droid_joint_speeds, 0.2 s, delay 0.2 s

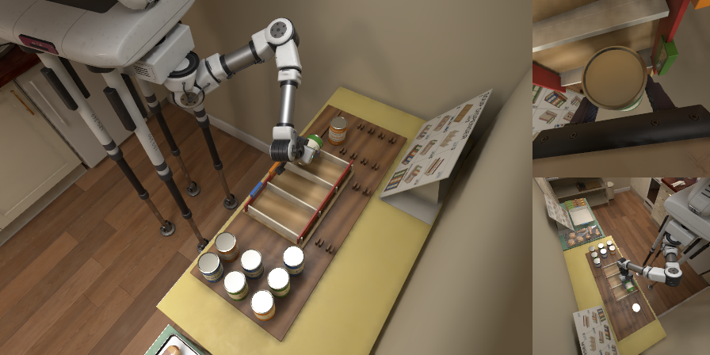R joints -40 114 108 121 96 103 25, 670 42 125, 13 68 -72, -98 18 0, 65. Torso joints 677. Base. Camera 905 -682 1093, -28 48 -83, 91 42 -6

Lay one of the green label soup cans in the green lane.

[0.02, -0.01, 0.01, -0.01, 0.00, 0.01, 0.00, 0.50, 0.000, 0.000, 0.000, 0.00]
